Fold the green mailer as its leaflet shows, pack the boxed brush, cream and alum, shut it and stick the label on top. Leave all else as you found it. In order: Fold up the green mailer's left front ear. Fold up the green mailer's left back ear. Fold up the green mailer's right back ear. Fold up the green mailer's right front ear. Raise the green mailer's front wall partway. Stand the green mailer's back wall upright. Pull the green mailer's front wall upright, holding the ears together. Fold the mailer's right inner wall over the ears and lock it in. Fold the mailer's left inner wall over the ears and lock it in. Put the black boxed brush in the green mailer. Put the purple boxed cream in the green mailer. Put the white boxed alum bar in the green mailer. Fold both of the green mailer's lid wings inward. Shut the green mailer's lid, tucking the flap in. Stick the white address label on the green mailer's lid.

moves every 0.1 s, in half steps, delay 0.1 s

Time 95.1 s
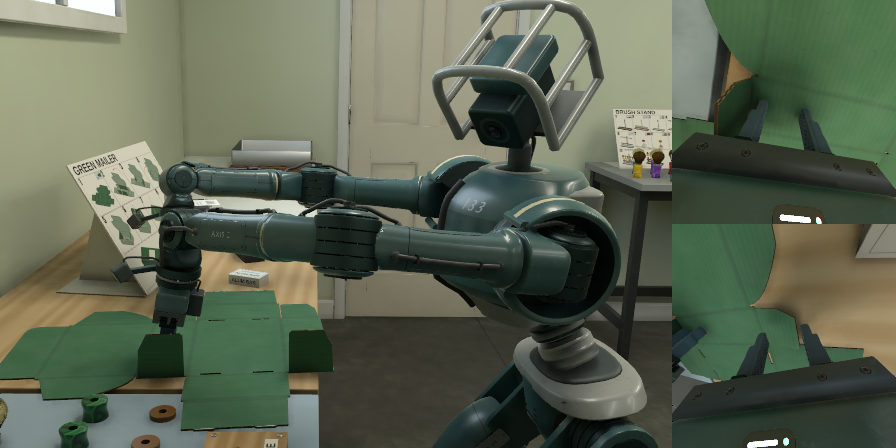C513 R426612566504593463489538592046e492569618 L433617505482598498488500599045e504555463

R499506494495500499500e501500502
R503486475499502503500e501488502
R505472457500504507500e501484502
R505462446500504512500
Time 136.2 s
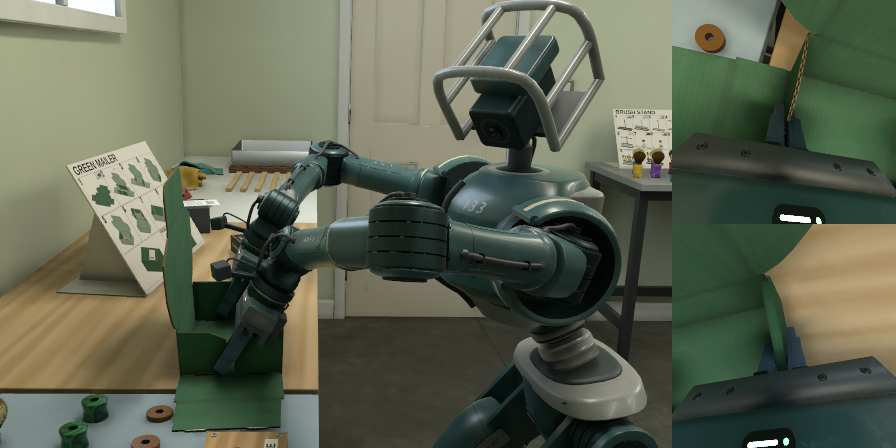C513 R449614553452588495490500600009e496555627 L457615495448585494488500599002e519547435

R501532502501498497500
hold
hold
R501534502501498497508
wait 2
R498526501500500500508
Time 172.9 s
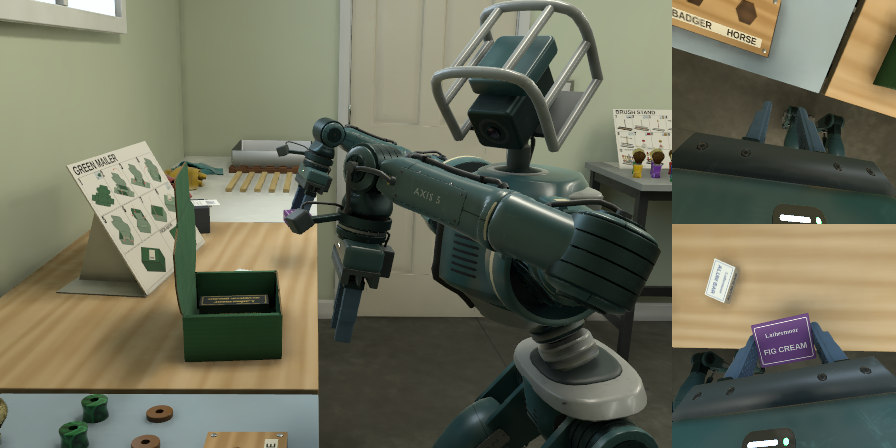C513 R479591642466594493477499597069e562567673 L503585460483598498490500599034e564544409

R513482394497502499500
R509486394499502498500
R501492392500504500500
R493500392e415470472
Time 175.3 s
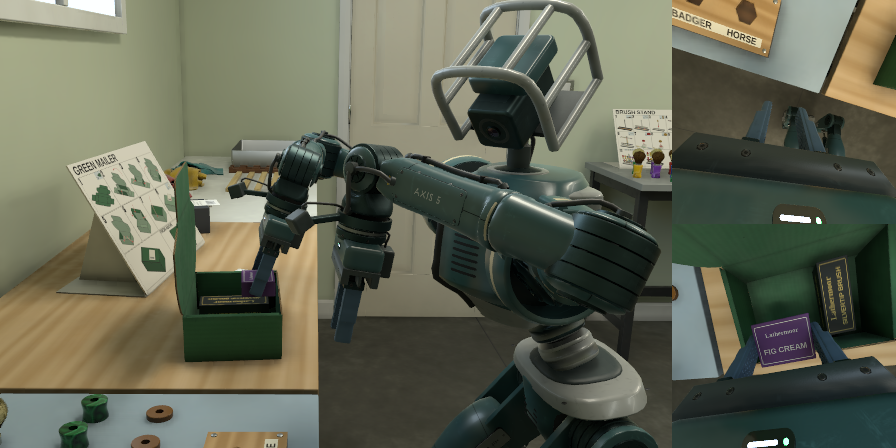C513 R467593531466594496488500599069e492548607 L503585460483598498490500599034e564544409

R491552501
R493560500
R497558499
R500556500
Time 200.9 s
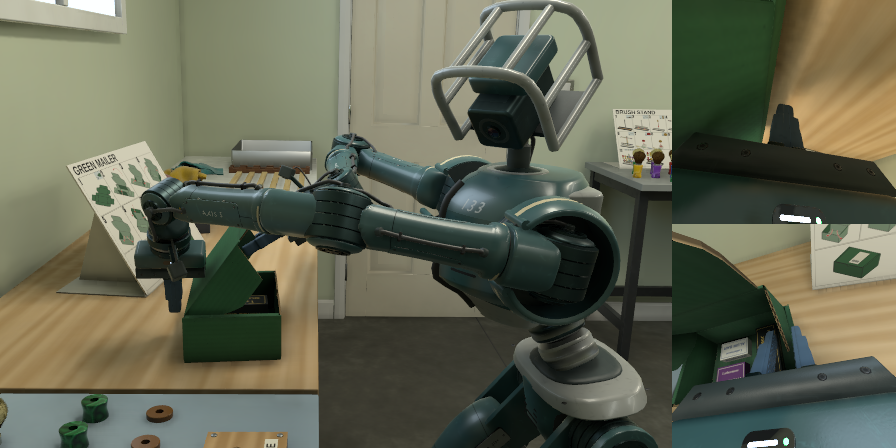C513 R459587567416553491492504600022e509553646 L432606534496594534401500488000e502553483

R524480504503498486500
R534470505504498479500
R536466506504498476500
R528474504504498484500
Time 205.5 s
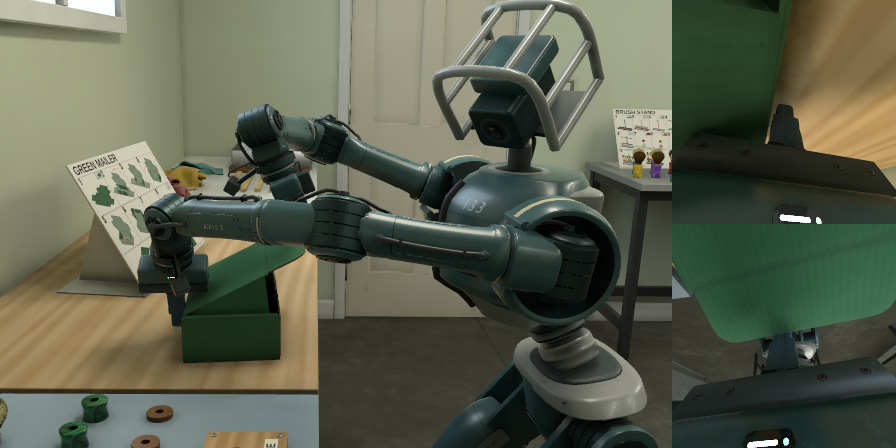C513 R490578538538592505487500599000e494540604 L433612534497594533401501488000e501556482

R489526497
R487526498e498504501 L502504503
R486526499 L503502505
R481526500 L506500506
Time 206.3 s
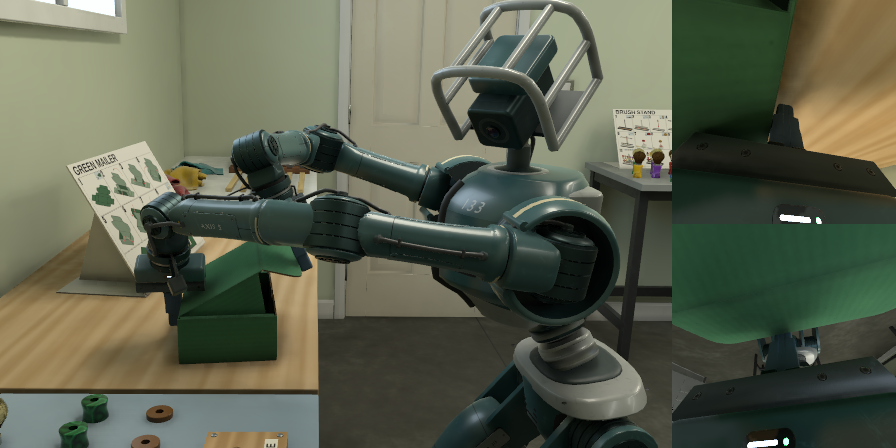C513 R488588537539592505487500599000e492544604 L432611534497594533401501488000e501556482

R465530496 L503500505
R466522495499502505500
R469508495499502510500
R467494496498500515500
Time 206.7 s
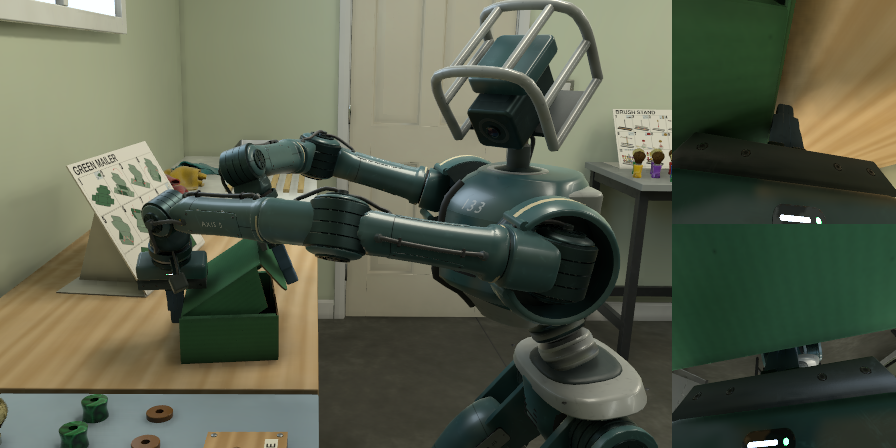C513 R482593537537593505488500599000e491547602 L433610534497594534401501488000e501555482

R465486496496500521500
R466486495495500531500
R469490495496500535500e511470514 L499510503
R477498497496500533500 L499512503
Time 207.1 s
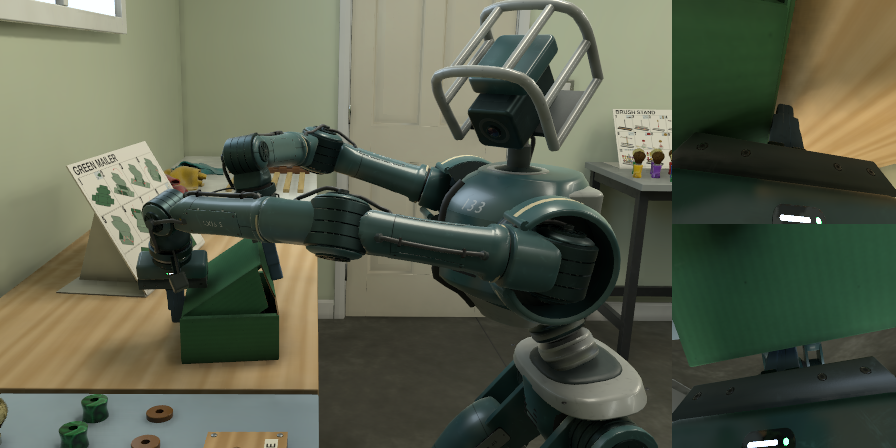C513 R475591536520598503487500599000e492544603 L433610534497594534401501488000e501555482

R483508499496500528500 L499514503
R493520500496500521500 L499520503
R501528502498502513500 L501524502
R505528501499502505500 L501526502
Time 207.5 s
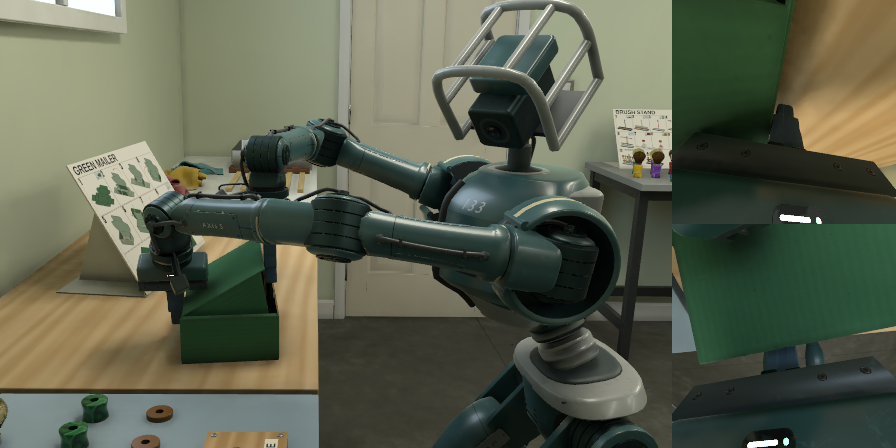C513 R473593536502600500487500599000e494541606 L433611534497594534401501488000e501555482

R505524501499500503500 L501526502e501502495
R501514502 L501524502
hold
hold
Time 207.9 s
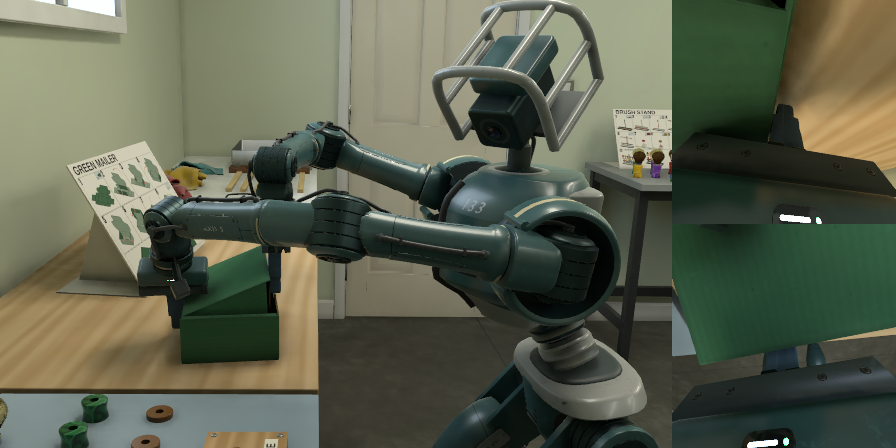C513 R475597536500600500487500599000e493543608 L433613534497594534401501487000e501555482

hold
R506486510500500500500
R512468521500498500500
R509450518
R501440509e514466503
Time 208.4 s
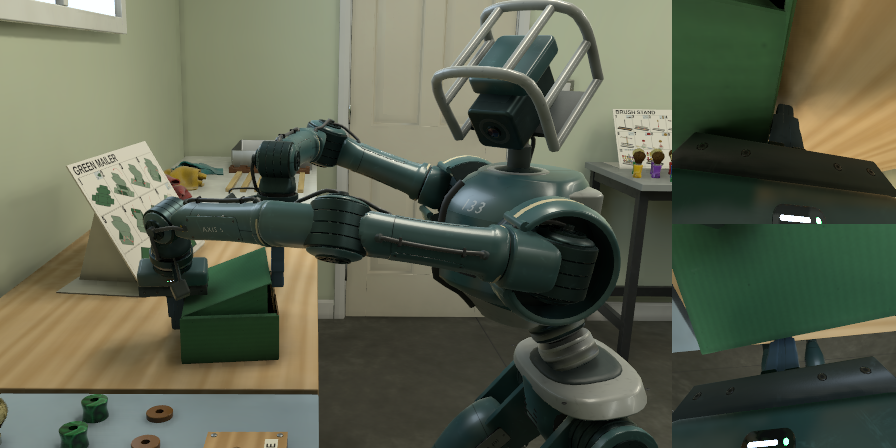C513 R476594538500600500487500599000e494541610 L433613534497594533401501488000e501556482

R478444502e508474490
R457462495e501488478
R458502492
R472536496 L498510504
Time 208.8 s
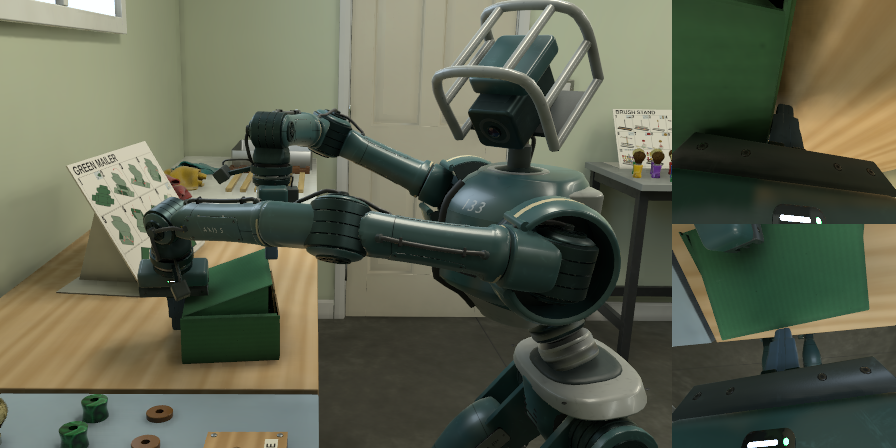C513 R472582539500600500487500599000e496536609 L433614534497594533401501488000e501556482

R486554499 L494500501
R495556499 L490488499502500503500
R499554498 L489478497
R500548500 L488474496501498502500
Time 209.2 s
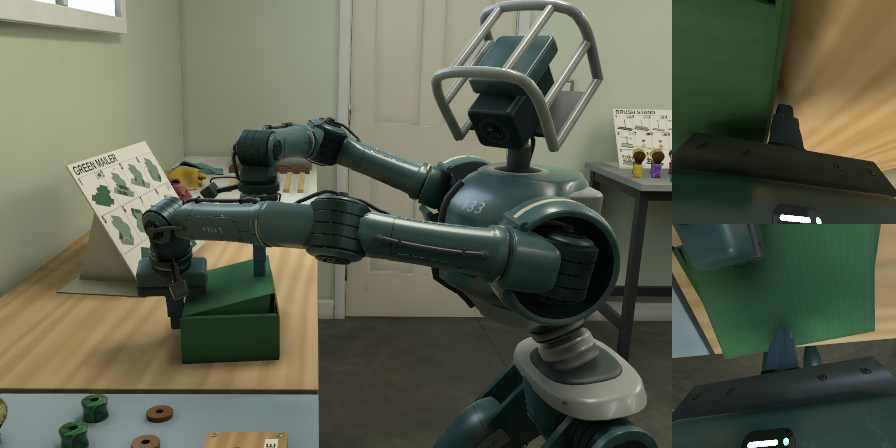C513 R468594538500600500486500599000e493543608 L432612534496594534401500488000e501555482

R500540500 L488474496
R500530500 L489476497500498500500
R500518500500498500500 L493486497
L497498499
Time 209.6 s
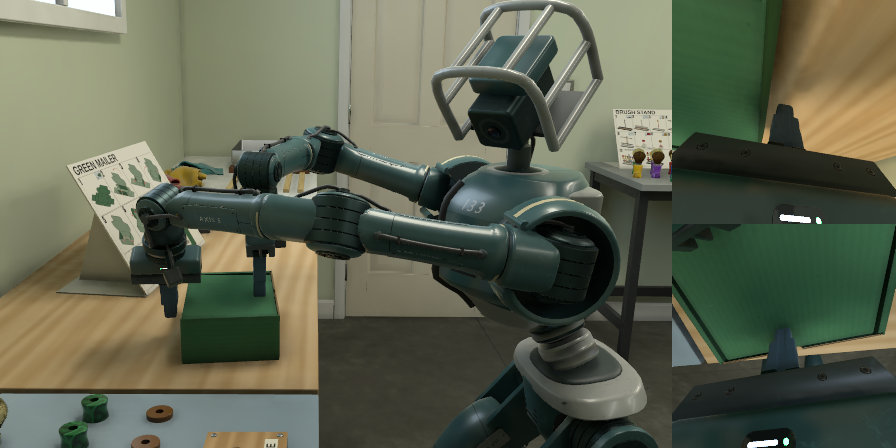C513 R468600538499600500487500599000e493545608 L430607533496594534401500486000e502555485

hold
hold
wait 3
L497502499
hold
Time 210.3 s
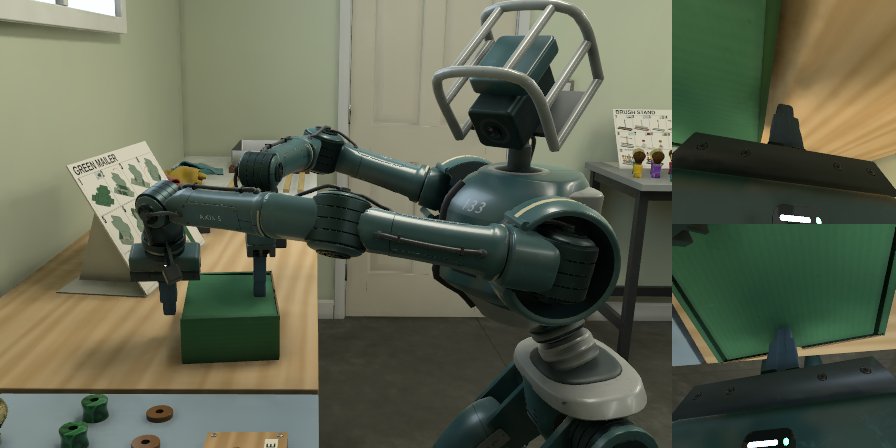C513 R468600538499600500486500599000e493545608 L430606533495594534401500486000e502555486

hold
hold
R499482503501500497536e503486498 L493468500500500500536
R499448505e509470499 L490432499
R497434525502494503500 L499416491497506502500
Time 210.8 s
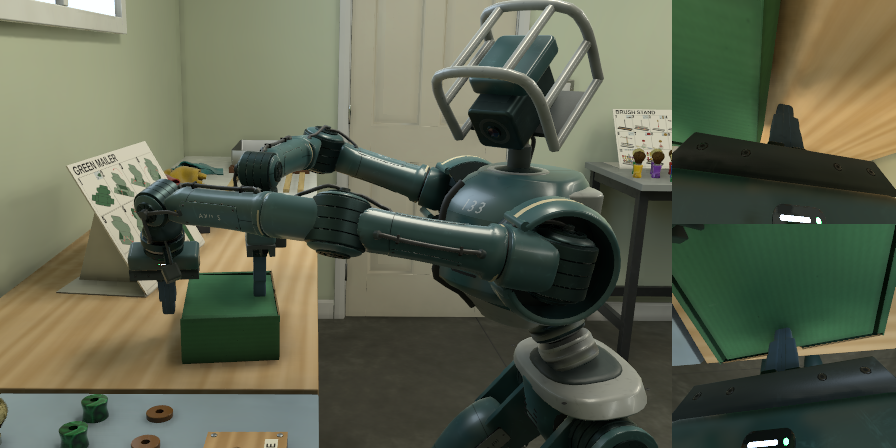C513 R468599538500600500486500599003e493544608 L429604533496594534401500486001e502555488

R493446551507488508500 L512422481495512503500
R488468566510486508500 L521446473495516503500
R487486564510486508500 L530474468495518503500
R489496560510486508500 L533488466495520503500
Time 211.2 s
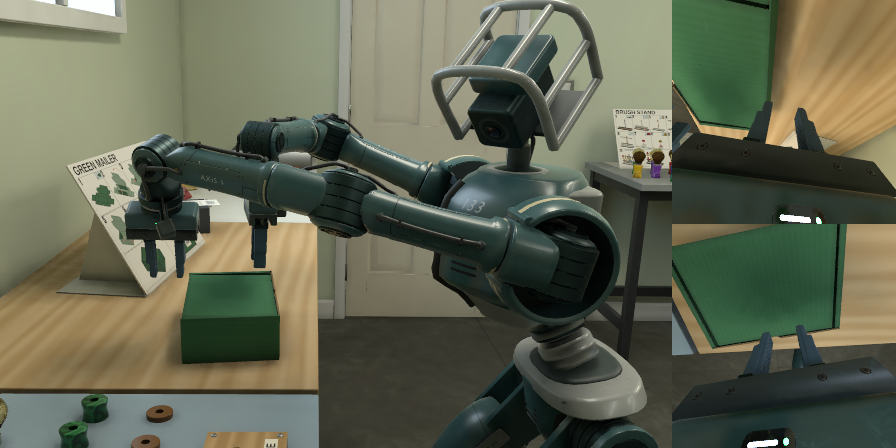C513 R466587548495600504479495598036e496539615 L431588529496595532400498494036e503547488

R488498566510486508500 L537490464494522506500e516460430
R485498584511482510500e526498559 L548492455492528507500e524456423
R483496596512478512500e532500569 L557494447490534506500
R483496599513478513500e536506572 L560494445490536506500
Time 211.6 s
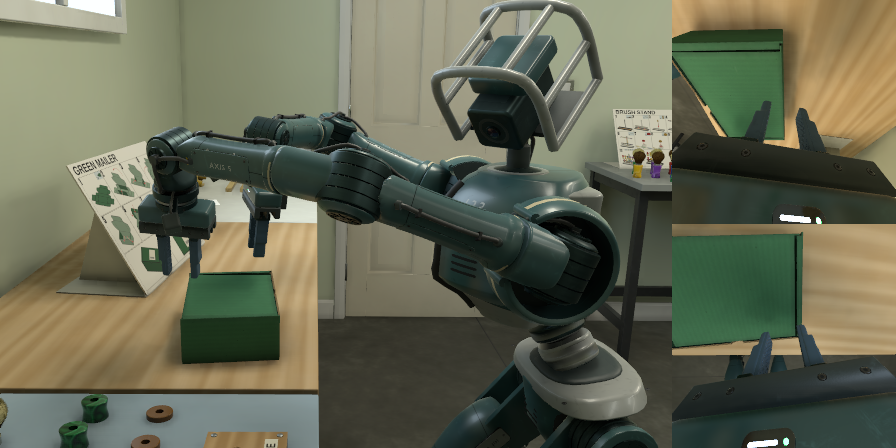C513 R464587564488599510468486594036e500539626 L440585521497596528401493512036e507538470

R482498602514478512500e539510570 L560494445490536506500
R482496602514478512500e543512568 L560494445490534506500
R482496602514478512500 L562494444490534506500
R481496600513478513500 L560494445488536507500
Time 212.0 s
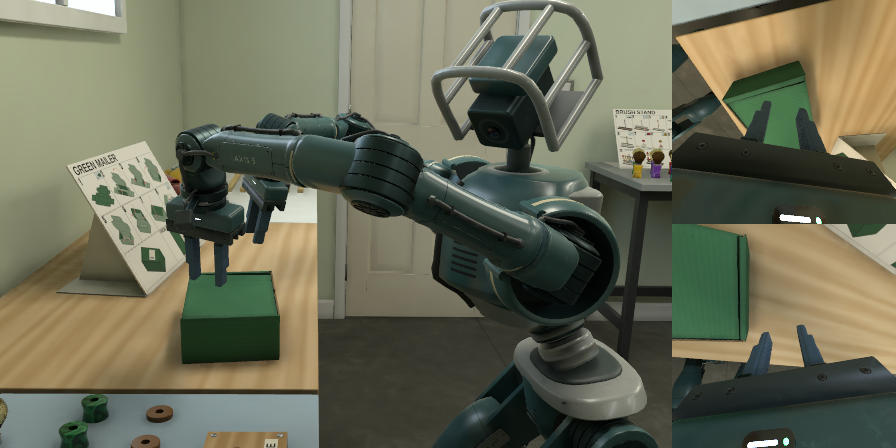C513 R460586586476596517454473585036e510541642 L453584508498598520409490539036e515532453

R483496599513478513500 L560494445488536507500
R484496601515478514500 L560494445490534506500
R484496601515478514500 L559494443490534506500
R481496600513478513500e565528550 L559494443490536506500
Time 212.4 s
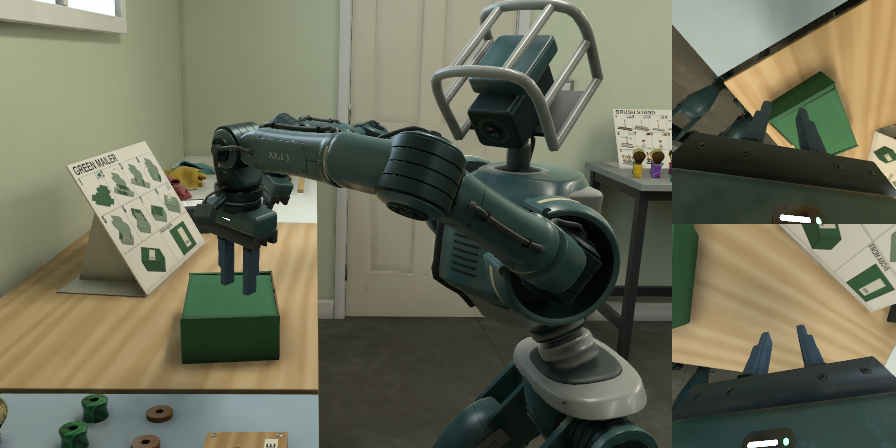C513 R457585609463590521444460572036e522547656 L466582496496599513423488563036e525530439

R481496600514478512500 L559492446490536506500e555498451
R481494600514478512500 L559492446488534507500
R482494602513478513500 L559494443488534507500
R484496601513478513500 L559494443490534506500
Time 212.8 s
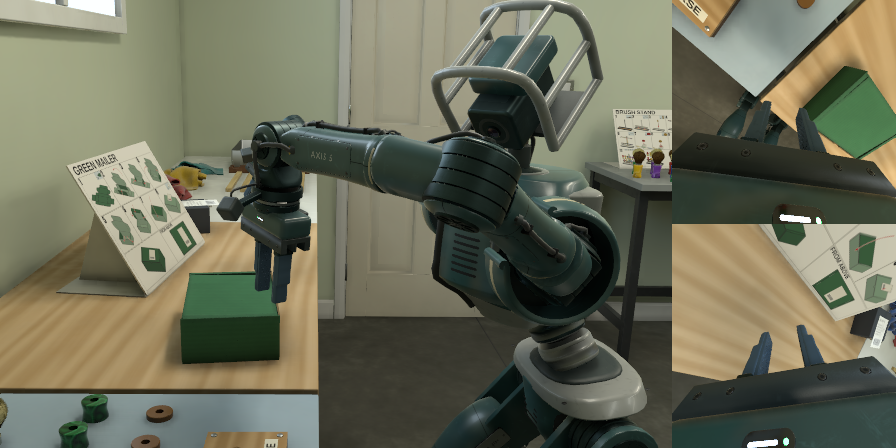C513 R453584632451584523437447557036e536555666 L480581483492599506444490582036e537530427

R484496601515478514500 L559492443490534506500
R482496602515478514500 L559494443488536507500
R482496602514478512500 L559494446488536507500
R483496599513478513500 L559492446490534506500
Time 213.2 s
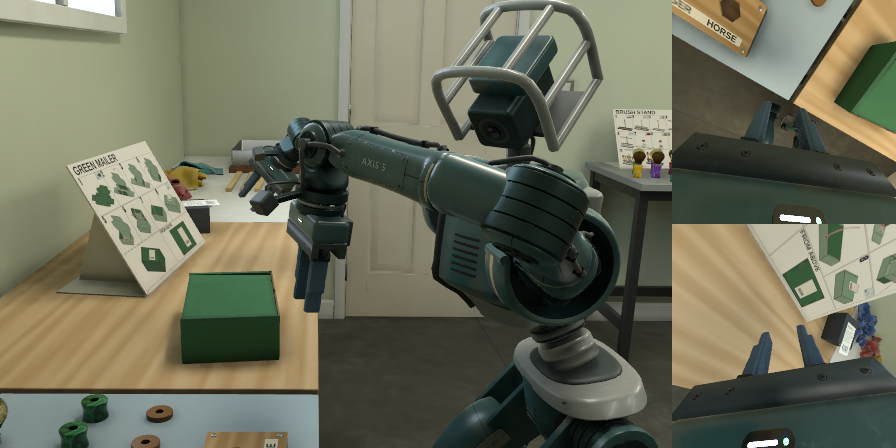C513 R449583654439576521435436540036e549563671 L493579470487599501469495595036e551536416

R483496599513478513500 L552494450491530505500
R483496599514478512500 L528498474495516503500
R483496599514478512500 L508500493
R483496599513478513500
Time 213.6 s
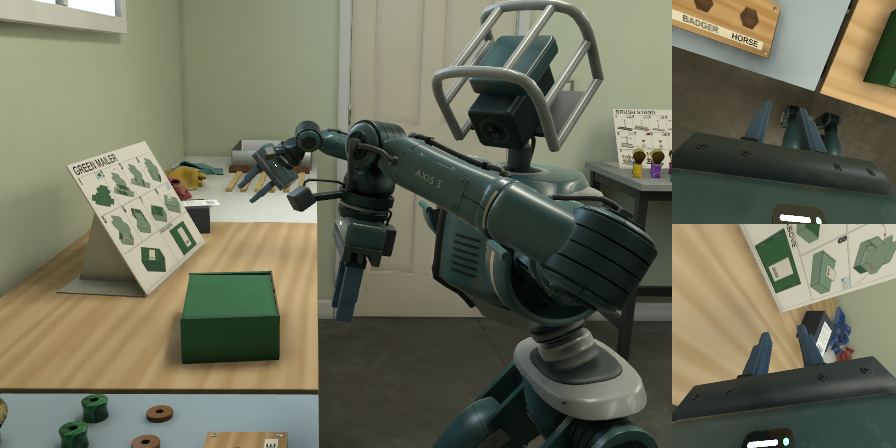C513 R446582677428568517436427522036e556567672 L503578460482598499490500599036e563544409

R483496599514478515500
R483496599515478514500
R483498596514478512500
R484498594513480511500
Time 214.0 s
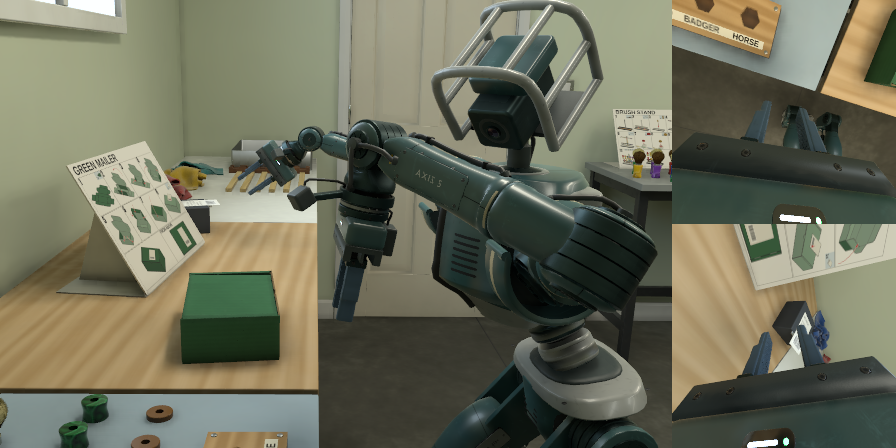C513 R442582702419557509442418501036e554566672 L503578461482598498489500599036e563544409

R485498584513482511500
R490496550
R498498515504496502500
hold
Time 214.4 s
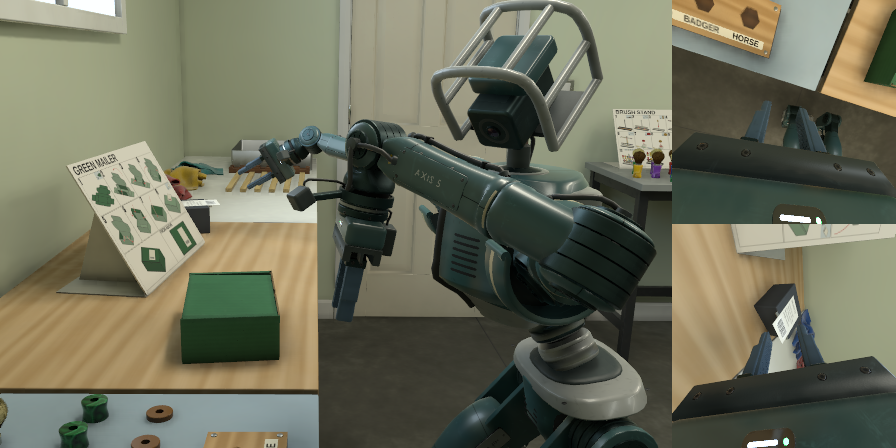C513 R440581716415552504448415490036e546564670 L503578461482598498489500599036e563544409

hold
hold
hold
L500498500
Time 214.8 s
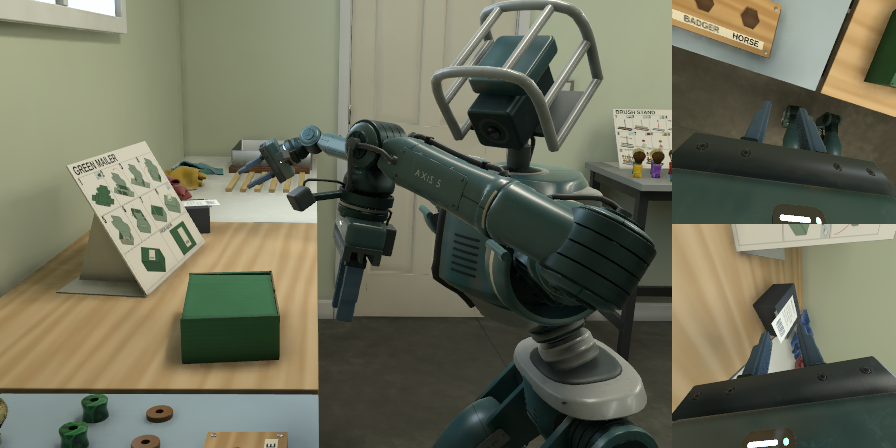C513 R440581716414552504448415489036e546564670 L503578461482598498489500599036e562544409

R501502497
hold
hold
hold
B500498501
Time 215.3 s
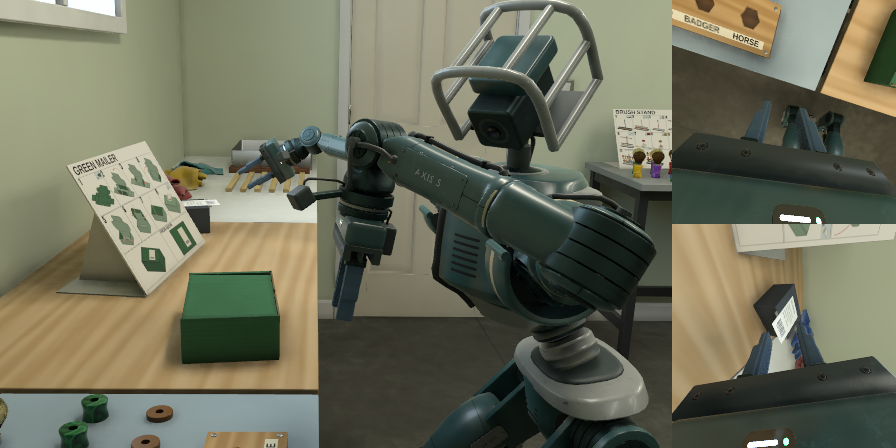C513 R440581716415552504448415489036e547564670 L503578461482598498489500599036e562543409

B500493503
L500500500 B499486507
B499480511
B499474514
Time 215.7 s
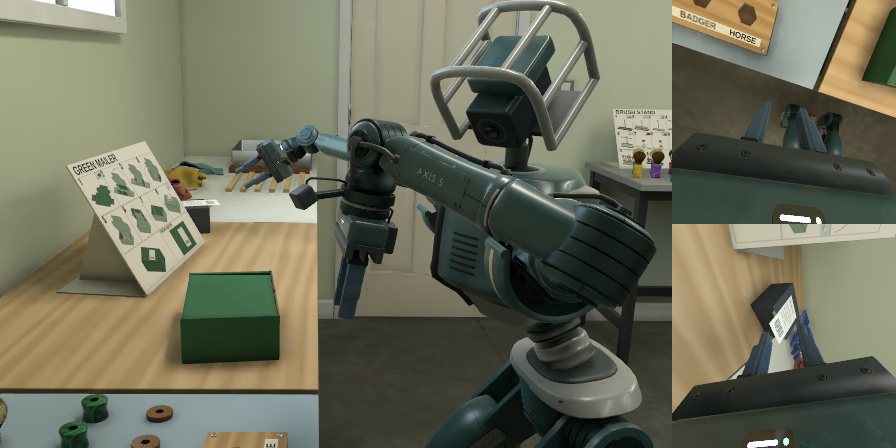C513 R437581718414552503448415488036e545564673 L504578463482598498488500599036e564543412

B500470516
B500468517
B499468517
B499470516
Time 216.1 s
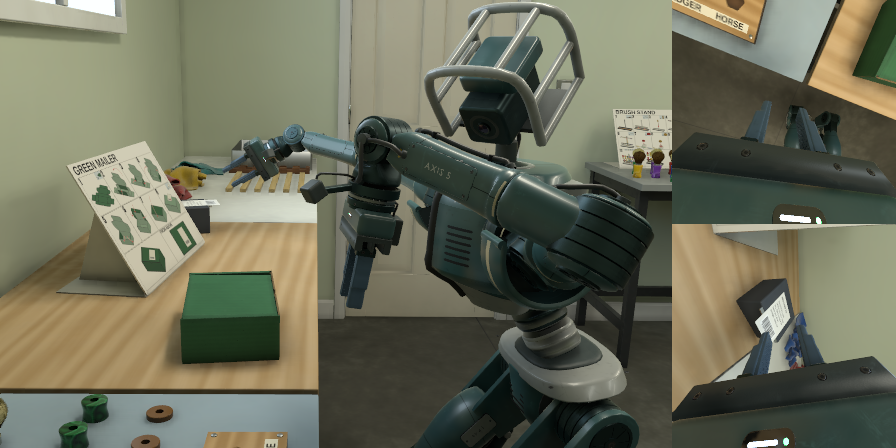C513 R427581724414552499449415486036e538564684 L506578473483598497483500598036e569544424

B499473514
R500500500 B500478512
B500484509
B500491505
